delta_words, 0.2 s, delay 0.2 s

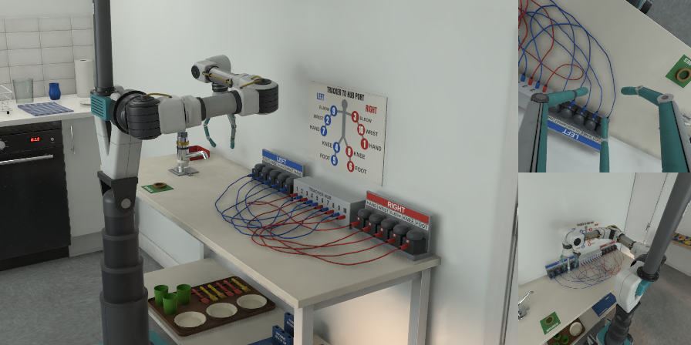R -123 619 2453, 9 99 5, -53 0 85, 74, tips 0 -43 200, 38 22 199, -37 21 200. Base. Camera 838, 0 29 96, 100 0 0

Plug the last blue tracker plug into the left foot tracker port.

done
